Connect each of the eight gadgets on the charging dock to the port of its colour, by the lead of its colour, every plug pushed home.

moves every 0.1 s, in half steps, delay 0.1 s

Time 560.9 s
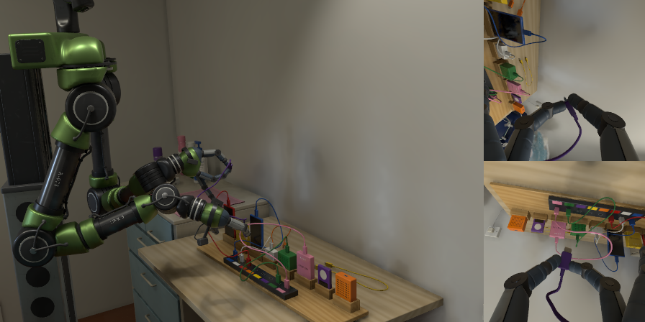C512 R491626592566562543434519573053t500487645i512603628m488511644e361612560 L481594641593531520525407528050t500514645i512397628m488497643e372623687

R465556498476494516500 L449650472482540491500
R479556506478496512500 L458652477480536491500
R492556515479494508500 L473654484478532491500
R505556530482492503500 L488652492477528494500
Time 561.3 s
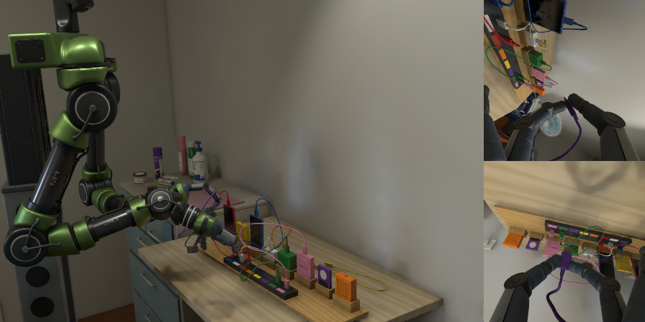C512 R484637591557574535430523567052t500487645i512603628m488511644e360610554 L471623635597524492526409533050t500514645i512397628m488497643e360618703

R515558544486490498500 L511636504475520494500
R521558555491488493500 L527612514475512494500
R521554551495490493500 L531574517481504495500
R516546538497492494500 L527542514487500496500
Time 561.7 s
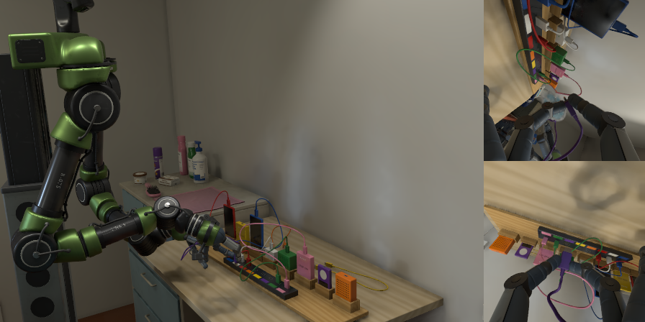C512 R487648599556576532426529561052t500488645i512603628m488511644e367613550 L473645636596518478526413542050t500514645i512397628m488497643e360619698

R510530521
hold
L500500502
hold
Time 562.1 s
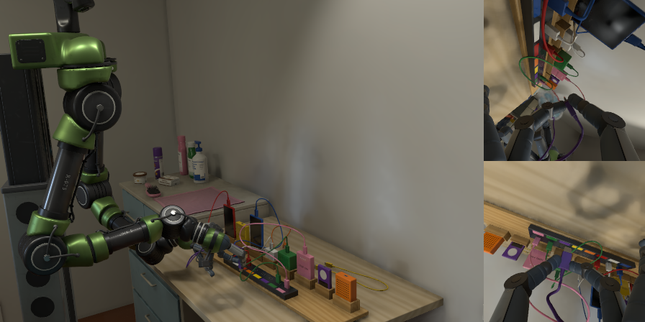C512 R489653602557575533425531559052t500488645i512603628m488511644e370614550 L475649637596516477525415546050t500514645i512397628m488497643e361620696

hold
R500500500
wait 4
L500500498
R500500498
L502500498
hold
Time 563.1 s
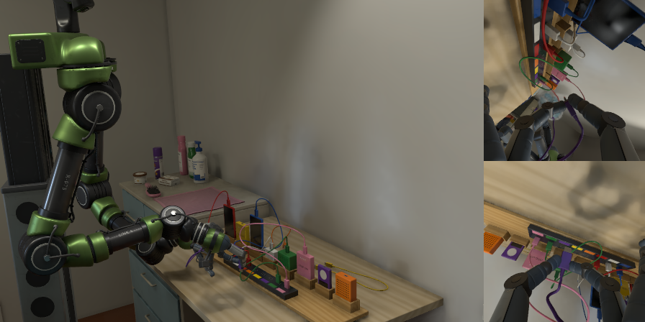C512 R489653602557575533425531559052t500488645i512603628m488511644e370614550 L475649637596516477525415546050t500514645i512397628m488497643e361620696

R500498500
hold
hold
R520506513
R541510526
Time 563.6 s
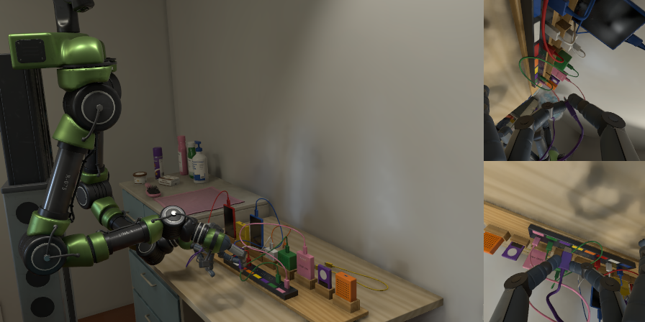C512 R489653602557575533425531559052t500488645i512603628m488511644e370615551 L476649637596516477525415546050t500514645i512397628m488497643e361620696

R557514539
R562516542
R562520542
R559524539
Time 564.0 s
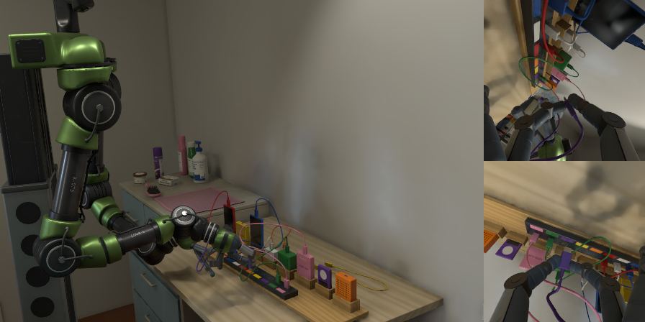C512 R498655608557575533425531559052t500488645i512603628m488511644e381619557 L476649637596516477525415546050t500514645i512397628m488497643e361620696

R550528534
R543528527
R532526521
R523522516
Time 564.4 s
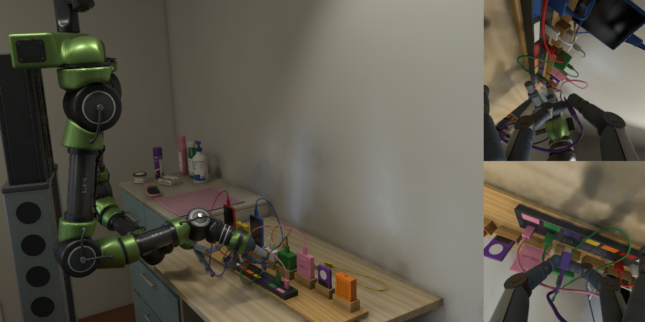C512 R507660614557576533425531559052t500488645i512603628m488511644e389622562 L476649637596516477525415546050t500514645i512397628m488497643e361620696

R514514510
hold
hold
hold
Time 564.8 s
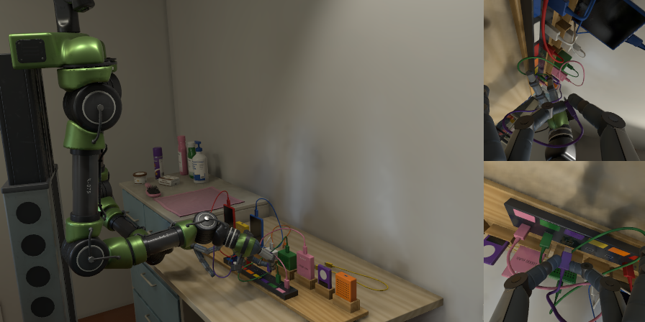C512 R510663616557575533425531559052t500488645i512603628m488511644e391622563 L476649637596516477525415546050t500514645i512397628m488497643e361620696

hold
R500500500502500498500
R502506500507492491500
R502514500511486482500
R500518498511486484500
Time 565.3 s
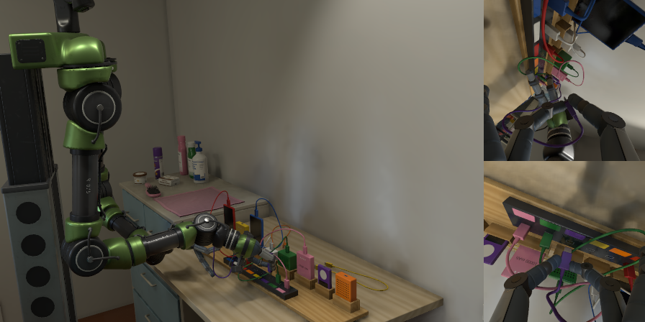C512 R510664616559572537425533557052t500488645i512603628m488511644e390622563 L476649637596516477525415546050t500514645i512397628m488497643e361620696

R496518499
R496514501
R498512500500498498500
R500510500500492500500
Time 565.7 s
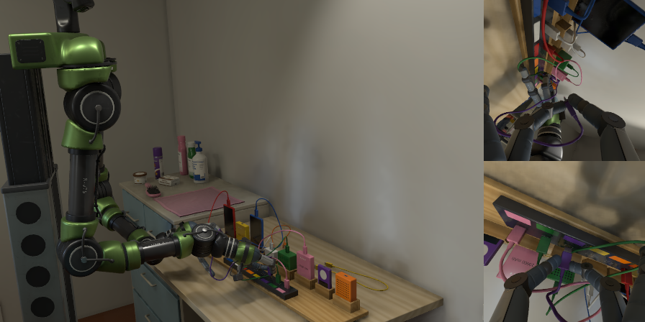C512 R510666616560568541424534555052t500488645i512603628m488511644e388621562 L476649637596516477525415546050t500514645i512397628m488497643e361620696

R502508500500488500500
R498508500500502500500
R496510501500520500500
R496512501500516500500
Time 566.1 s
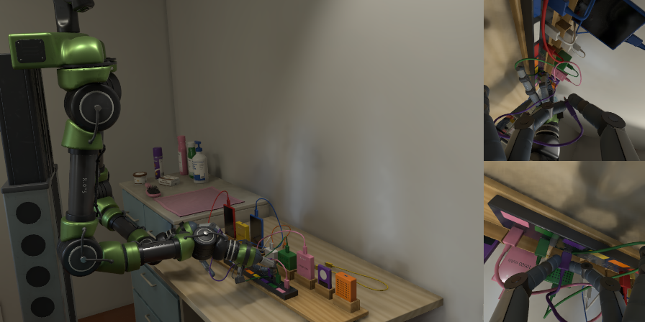C512 R510667616561568541424534555052t500488645i512603628m488511643e388622562 L476649637596516477525415546050t500514645i512397628m488497643e361620696

R500514500500502500500
R500512498498492500500
R500510498t500498502
Rt500496502
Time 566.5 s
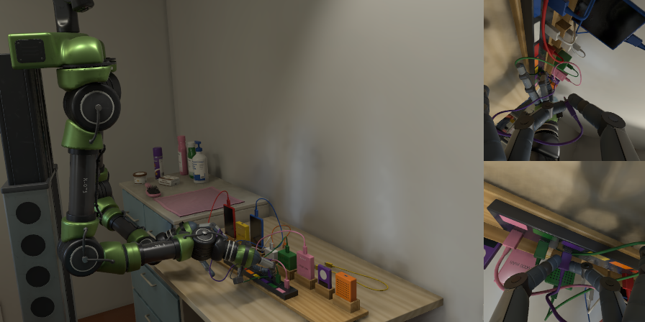C512 R510668616561568541424535555053t500486645i512603628m488510643e388622562 L476649637596516477525415546050t500514645i512397628m488497643e361620696

Rt500497502
Rt500503500
Rt500510497
Rt500516494
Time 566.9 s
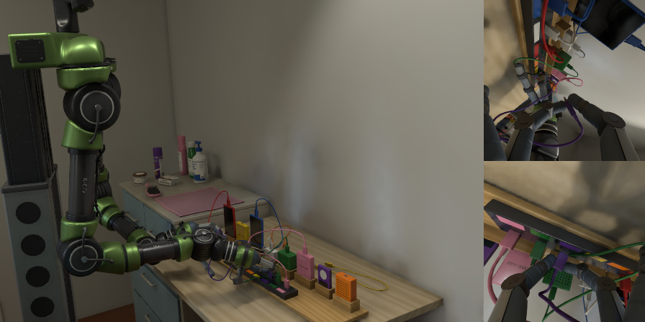C512 R510669617561568541424535555057t500479648i512603629m488505642e388622562 L475649637596516477525415546050t500514645i512397628m488497643e361620696

hold
hold
Rt500508498
Rt500512496
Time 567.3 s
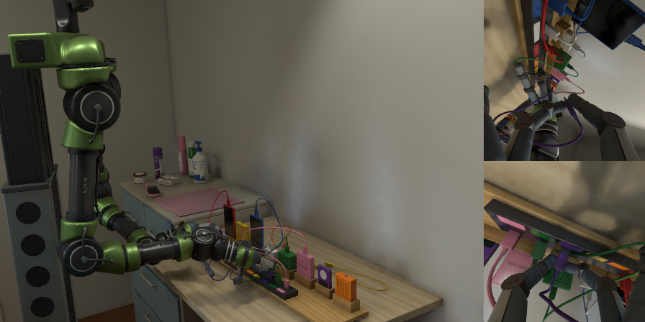C512 R510668617560568542424534555057t500480647i512603629m488506642e388622562 L476649637596516477525415546050t500514645i512397628m488497643e361620696

Rt500517494
Rt500522491
Rt500526488
Rt500529486
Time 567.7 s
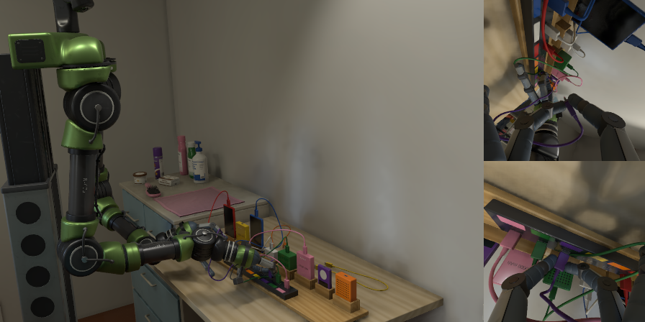C512 R510668616561568542424534555055t500482646i512603629m488507642e388622562 L476649637596516477525415546050t500514645i512397628m488497643e361620696

hold
hold
hold
R496520503494514489500
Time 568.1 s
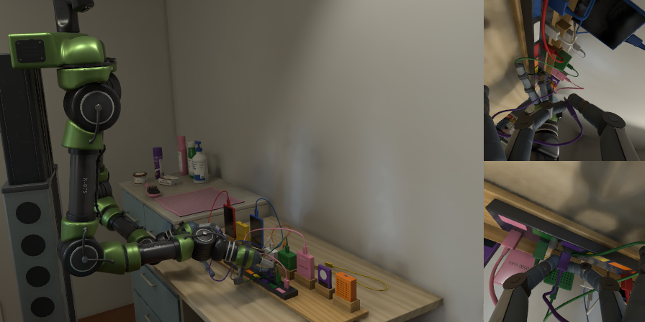C512 R510668616561568542424535555054t500485645i512603628m488509643e388622562 L476649637596516477525415546050t500514645i512397628m488497643e361620696

R495528509488524476500
R492530512487530474500
R491526510491524483500
R495532507494514487500t500500501i500496503
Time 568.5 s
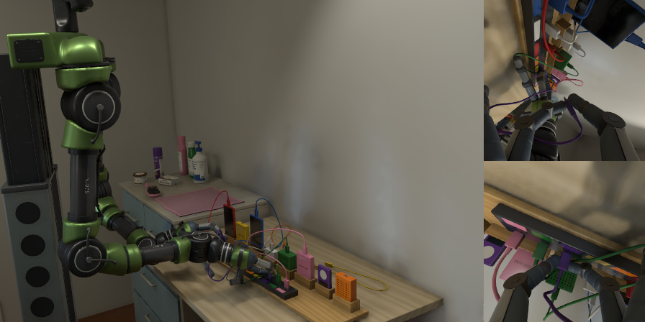C512 R510669616570564532434542562055t500486645i512606626m488510643e391622561 L475649636596516477525414546050t500514645i512397628m488497643e361620696

R499534506492506489500i500494505
Rt500502500i500491508
R502534502490510488500t500510496i500491508
R500528502t500516493
